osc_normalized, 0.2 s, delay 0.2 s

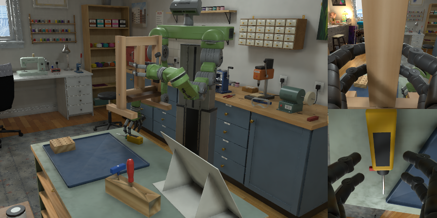R 333 -213 71, 0 -18 -98, 100 -1 0, 61, tips 18 -38 146, 18 38 147, -18 38 147, -18 -38 147. L 598 79 541, -17 -98 5, -98 17 -1, 42, tips 19 31 143, 18 -28 144, -18 -27 144, -18 31 145. Base. Camera 1688 1002 747, -78 -56 -28, -58 81 2

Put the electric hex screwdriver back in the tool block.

[-0.003, -0.004, -0.090, 0.003, -0.009, -0.001, 0.04, 0.000, 0.000, 0.000, 0.000, 0.000, 0.000, 0.000, 0.000, 0.000, 0.000, 0.000, 0.000, 0.000, 0.000, 0.000, 0.000, 0.000, 0.000, 0.56, 0.000, 0.000, 0.000, 0.000, 0.000, 0.000, 0.000, 0.000, 0.000, 0.000, 0.000, 0.000, 0.000, 0.000, 0.000]
